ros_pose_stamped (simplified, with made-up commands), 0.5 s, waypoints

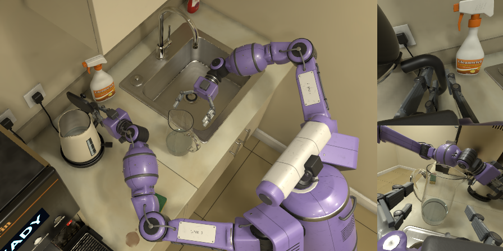R 600 -76 1052, -7 96 -27, 100 7 0, 128. L 908 130 1042, 93 -7 -35, -7 -100 2, 24. Camera 210 599 2339, 25 -43 -87, -81 -59 7
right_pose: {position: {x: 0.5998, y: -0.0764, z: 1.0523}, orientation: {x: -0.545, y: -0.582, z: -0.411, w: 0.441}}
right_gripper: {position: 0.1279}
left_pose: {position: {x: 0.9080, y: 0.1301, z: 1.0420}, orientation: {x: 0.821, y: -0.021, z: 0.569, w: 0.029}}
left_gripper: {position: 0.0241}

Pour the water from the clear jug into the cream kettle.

right_pose: {position: {x: 0.5942, y: -0.0484, z: 1.0455}, orientation: {x: -0.549, y: -0.579, z: -0.413, w: 0.439}}
left_pose: {position: {x: 0.9053, y: 0.1325, z: 1.0425}, orientation: {x: 0.819, y: -0.026, z: 0.573, w: 0.022}}
left_gripper: {position: 0.0000}
